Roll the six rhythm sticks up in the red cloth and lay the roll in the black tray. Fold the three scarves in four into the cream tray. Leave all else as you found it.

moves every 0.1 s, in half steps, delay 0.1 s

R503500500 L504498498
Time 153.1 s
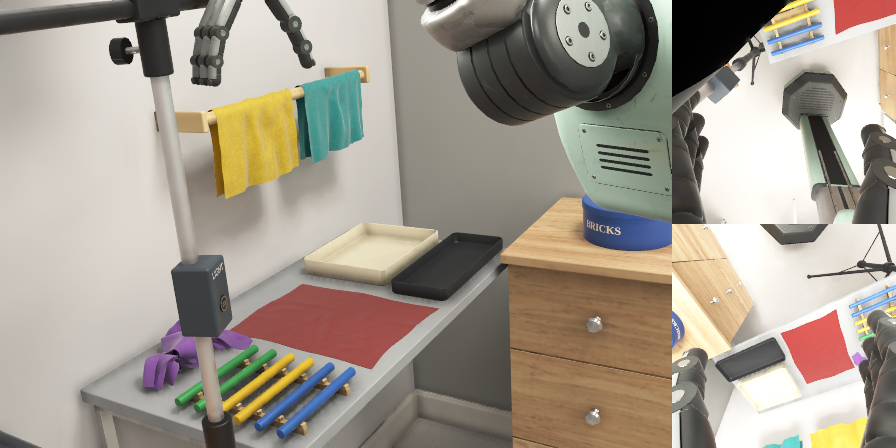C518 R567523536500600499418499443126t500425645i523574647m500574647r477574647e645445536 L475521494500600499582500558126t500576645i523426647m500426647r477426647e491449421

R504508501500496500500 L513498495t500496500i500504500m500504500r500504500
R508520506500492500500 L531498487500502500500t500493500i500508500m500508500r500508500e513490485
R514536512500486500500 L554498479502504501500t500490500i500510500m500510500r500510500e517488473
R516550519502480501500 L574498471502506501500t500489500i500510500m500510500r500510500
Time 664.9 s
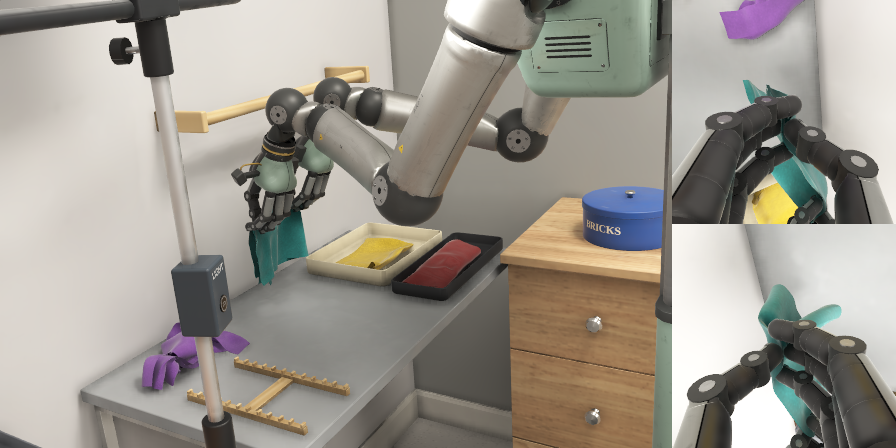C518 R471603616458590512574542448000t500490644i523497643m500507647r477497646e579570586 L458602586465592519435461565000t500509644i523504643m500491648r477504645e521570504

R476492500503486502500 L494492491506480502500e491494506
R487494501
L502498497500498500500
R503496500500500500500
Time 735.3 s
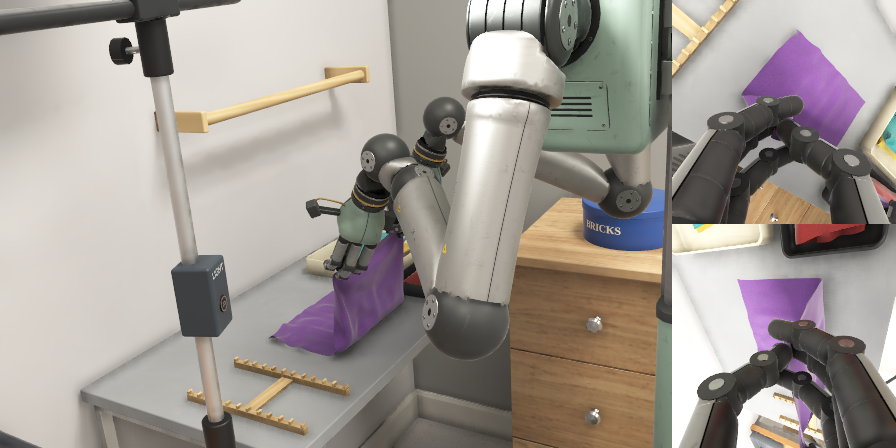C518 R523614595461590519573543446000t500498643i523497643m500511650r477495643e625601578 L495615551464587534499463593000t500503643i523505643m500488649r477508643e531595450

R478512517497500490500 L481512516495496494500
R477512518497500490500 L477510518493494493500
R476512517499500492500 L478512517493494493500
R476512517499500492500 L480512515495494494500
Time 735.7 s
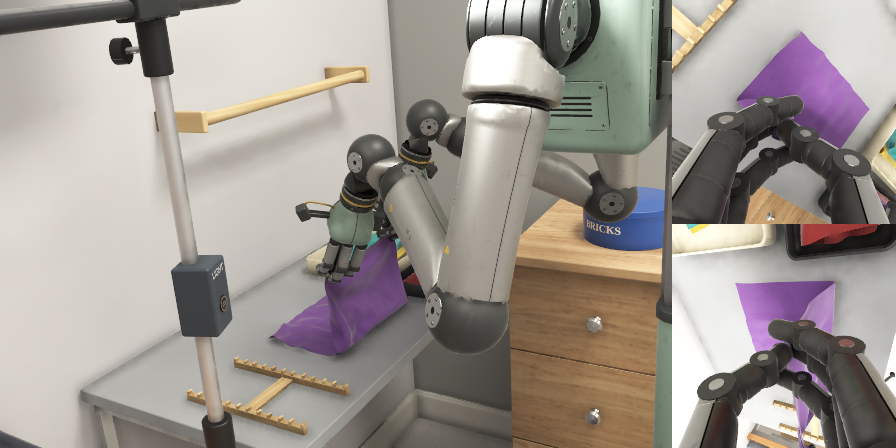C518 R518617598467593517575536445000t500498643i523497643m500511650r477495643e615601576 L490618555468590529493468594000t500503643i523505643m500488649r477508643e533598461

R476512517496500492500 L480512515495494494500
R476512517496502492500 L480514515494494491500
R477514515497502490500 L481514516494494491500
R478516517497500490500 L482516515493494493500
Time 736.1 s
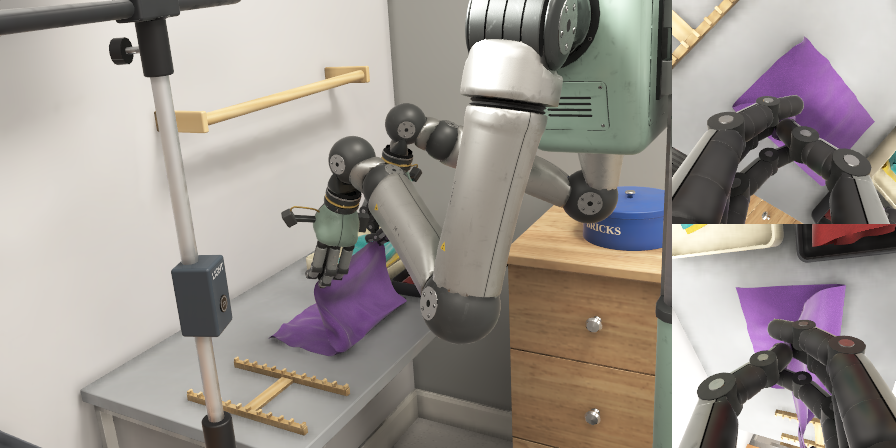C518 R513620602473595514577531444000t500498643i523497643m500511650r477495643e608601575 L486621558472593524488472595000t500503643i523505643m500488649r477508643e533599468

R478518517497498490500 L482518515493496493500
R480518515496498492500 L482518515494496491500
R481520513496498492500 L484518513494496491500
R481520513494498491500 L485520511494496491500
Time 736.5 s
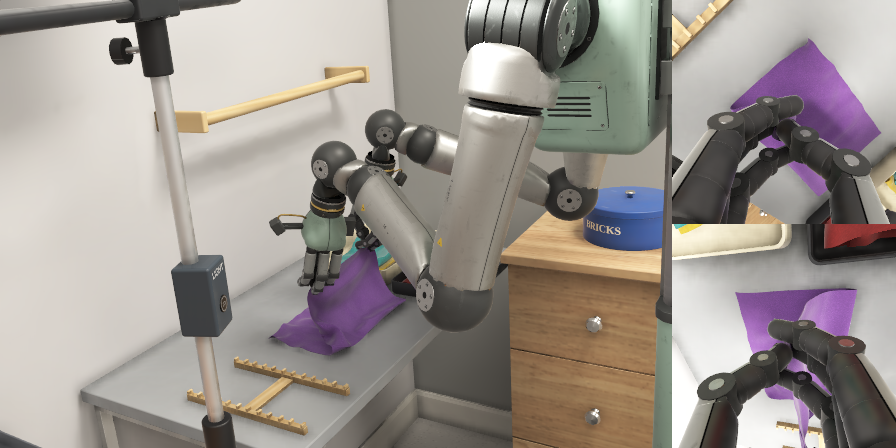C518 R507624606480597511580522444000t500498643i523497643m500511650r477495643e598598577 L481626562478596518482478596000t500503643i523505643m500488649r477508643e532598479

R481520513495498489500 L484522513492496490500
R480520515497498490500 L484522513491496491500
R481522516496498492500 L484520513493496493500
R482522515494500491500 L485520514494496491500
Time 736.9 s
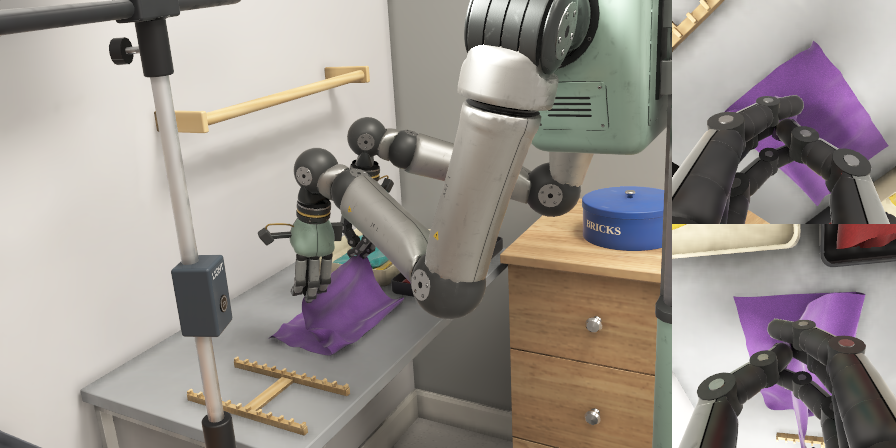C518 R503630609488599507582514444000t500498643i523497643m500511650r477495643e591596578 L477631565484598511478485596000t500503643i523505643m500488649r477508643e531597487

R481520513496500492500 L486520512492496490500
R481520513496498492500 L485522511492496490500
R481522513494498491500 L485522511494496491500
R482524512494498491500 L486524512494496491500
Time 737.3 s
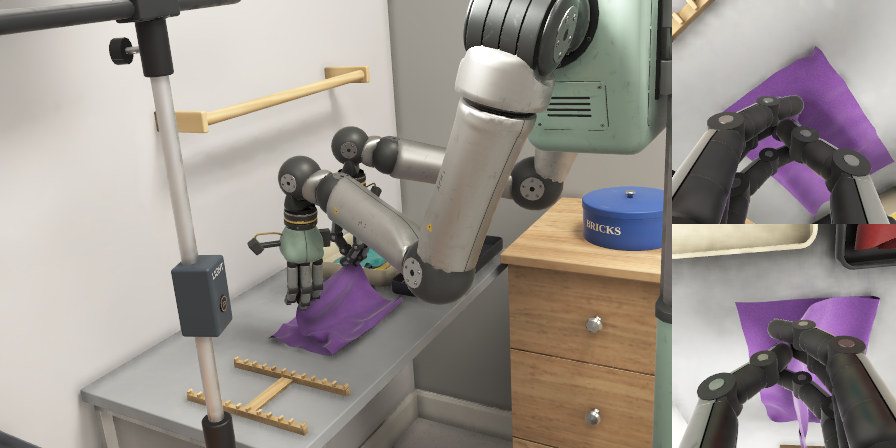C518 R499634612494600504583507444000t500498643i523497643m500511650r477495643e586593581 L474635567491599506475491596000t500503643i523505643m500488649r477508643e529596493

R485526511496500492500 L488524511492496490500
R487526508496500492500 L487526508492498490500
R487526508494500491500 L487528508492498490500
R487528508494500491500 L488528506492496490500
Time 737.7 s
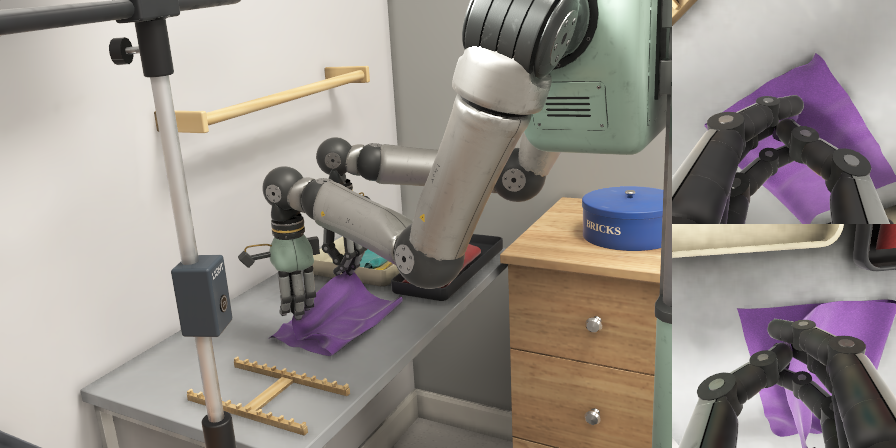C518 R495640615501600499583499444000t500498643i523497643m500511650r477495643e579590584 L471641570499600501472499596000t500503643i523505643m500488649r477508643e527593501

R487528508496500492500 L490528508494496491500
R487528508496498492500 L490528508494496491500
R488526506496498492500 L490526508492498490500
R491520506496500492500 L491522506493498493500
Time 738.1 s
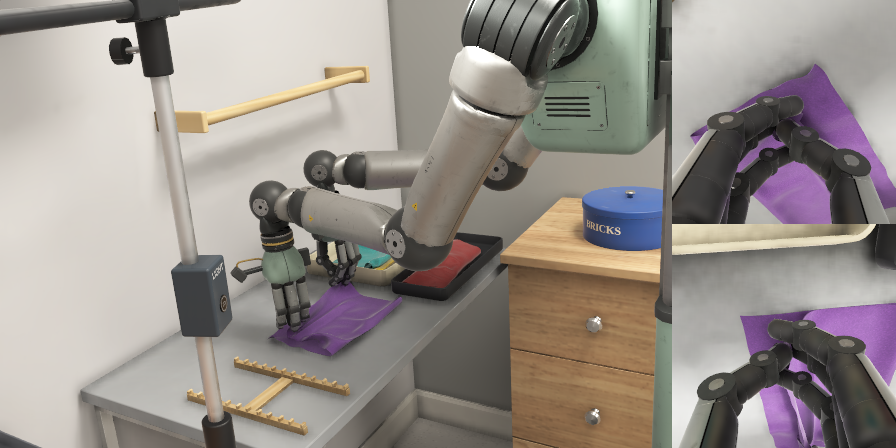C518 R492648617509599495583490445000t500498643i523497643m500511650r477495643e570583589 L468649572508600495469507595000t500503643i523505643m500488649r477508643e523587511

R495514504 L495514504496498495500
R497506500498500499500e484482516 L500506500
hold
hold
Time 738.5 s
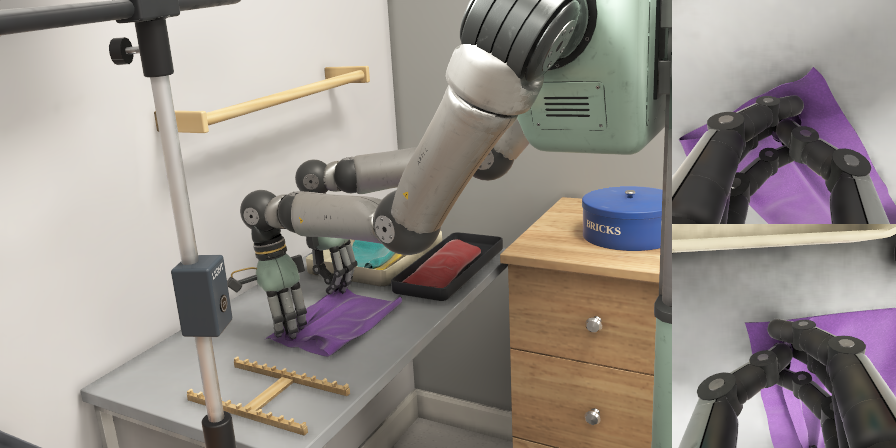C518 R491651618512599493583486445000t500498643i523497643m500511650r477495643e567580591 L467652573512599492469511594000t500503643i523505643m500488649r477508643e522585513

hold
hold
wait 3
L500498497
hold
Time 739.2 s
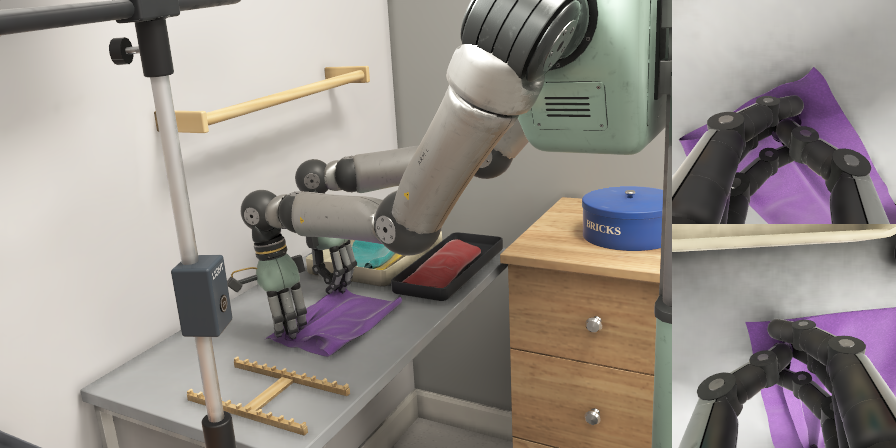C518 R491651618512599493583486445000t500498643i523497643m500511650r477495643e567580591 L467652573511599492469511594000t500503643i523505643m500488649r477508643e522585513

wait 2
L500498500
R500498500 L497498500
R497500500502500501500 L492498501500500503500
R496500499502500504500 L492500501502500504500
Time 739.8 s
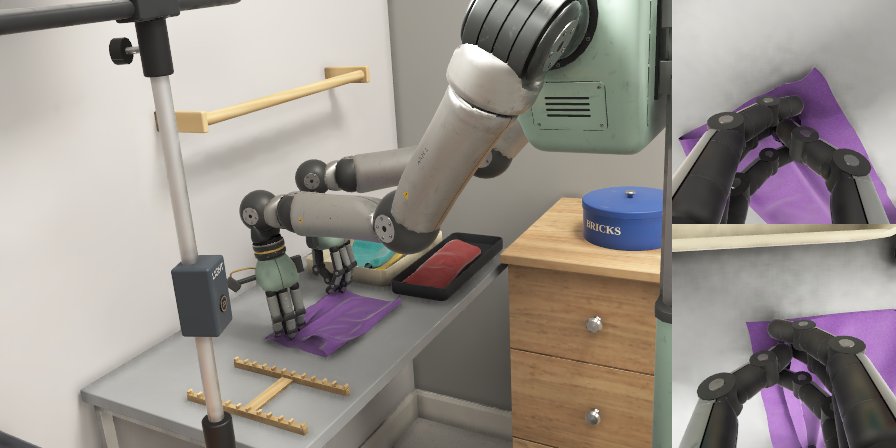C518 R490651618512599493583486445000t500498643i523497643m500511650r477495643e567579591 L466652573511599492469511594000t500503643i523505643m500488649r477508643e522584514

R496500499502500504500 L490500500
R497500500 L492498501502500501500
R497500500502500501500 L492498501502500504500
R500500500502500501500 L494498501
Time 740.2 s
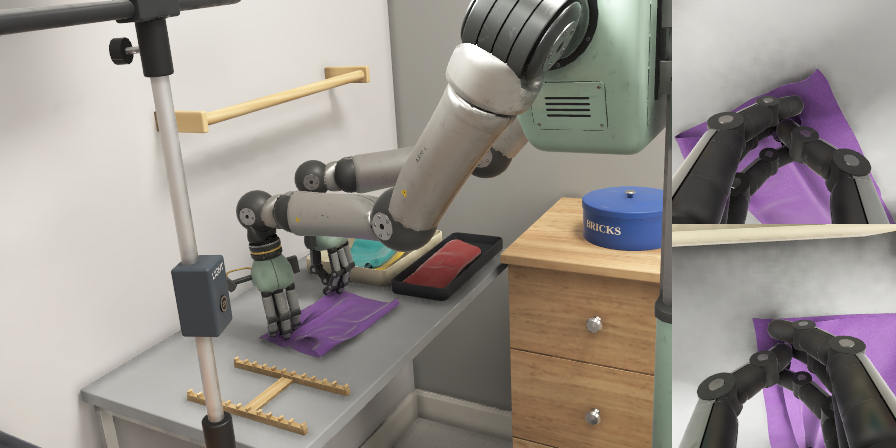C518 R489651618510599494583489445000t500498643i523497643m500511650r477495643e567579592 L464652573510599494469509595000t500503643i523505643m500488649r477508643e521583514

L498498499
R501498498
hold
hold
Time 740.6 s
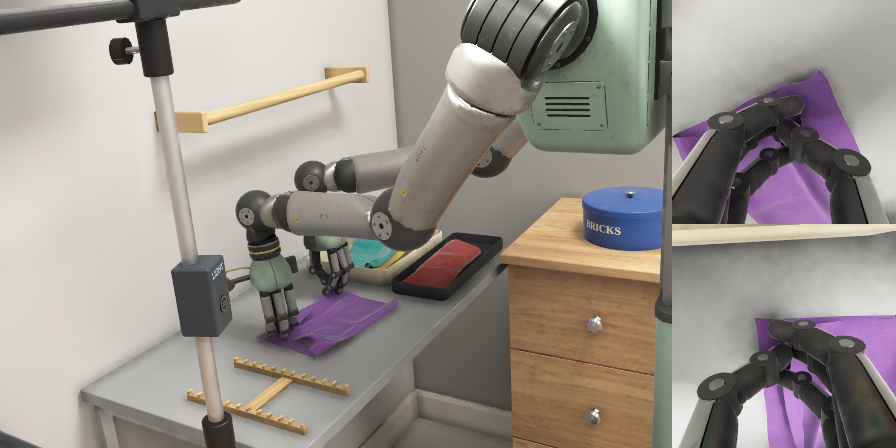C518 R489651618509599494583489445000t500498643i523497643m500511650r477495643e567579592 L463652574508599494469508595000t500503643i523505643m500488649r477508643e521583514

R503498500 L500498500r500499500
R503496500500500503500t500502498i500506502m500489495r500507502 L498498499t500497497i500493501m500510495r500492502
Rt500488501i500516503m500502497r500519503 L500496497502500501500t500511500i500481503m500498497r500481503
R503496500502500501500t500479502i500518503m500510497r500523503 L500496497t500520502i500476503m500491498r500478503
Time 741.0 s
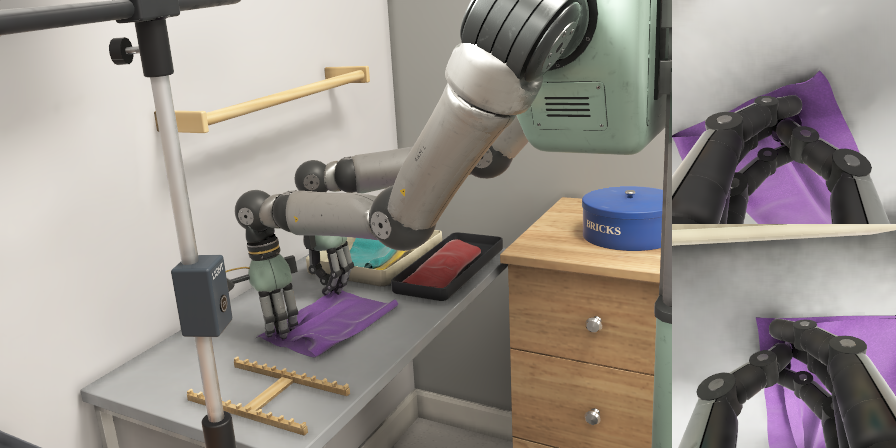C518 R488651618508600495583490445000t500497643i523500644m500511650r477498644e567580592 L462652574508600494469508595000t500504643i523502644m500487649r477504643e520583515

R500494500502500501500t500478502i500516501m500513497r500517501 L500496497500500503500t500522502i500483502m500489499r500475503
R500494500500500503500i500514501r500514501 L500496500500500503500t500515502i500486501
R501494498500500503500t500493501m500505500 L500496500r500490501
R503496500502500501500 L500494500502500501500
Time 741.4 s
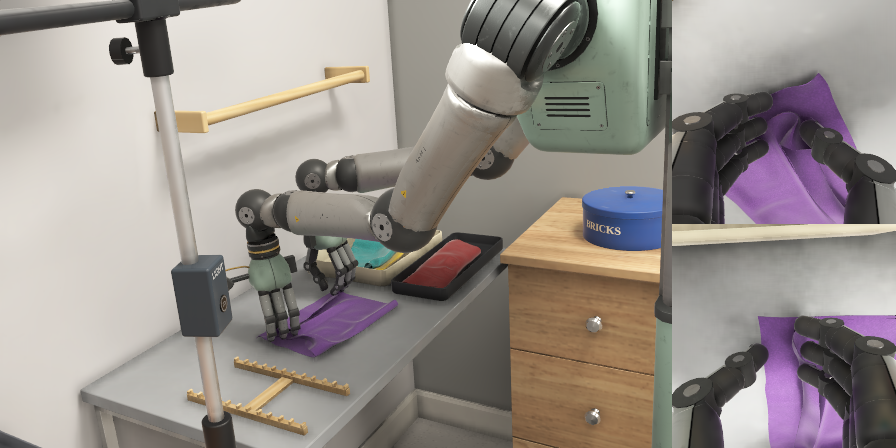C518 R488650618507600495583492445029t500476645i523521646m500523646r477521647e568581591 L462651574507600495468507595029t500524645i523479646m500477647r477478647e521584514

R503496500502500501500r500502500 L500494497503500502500t500501500r500499500
R501496498
R501498498502500501500 L501498498
hold
